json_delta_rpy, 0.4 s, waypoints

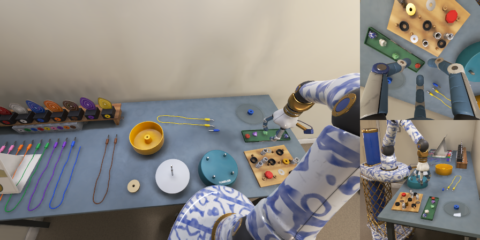R 516 -109 158, 0 1 -100, -47 88 1, 41, tips 0 -30 146, 23 14 146, -24 14 146. Base. Head 19 52. Camera 11 175 753, 58 20 -79, 32 -95 0

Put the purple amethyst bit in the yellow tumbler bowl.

{"arm": {"position": {"x": 49.8, "y": 20.9, "z": -26.3}, "rotation": {"roll": -0.2, "pitch": -0.4, "yaw": 7.5}, "grip": 0.14, "thumb": {"thumb_x": 0.0, "thumb_y": 6.9, "thumb_z": -2.0}, "index": {"index_x": -6.7, "index_y": -3.7, "index_z": -1.8}, "middle": {"middle_x": 7.3, "middle_y": -3.8, "middle_z": -2.3}}, "base": {"forward": -0.1, "left": -0.2, "turn_left": 0.0}}
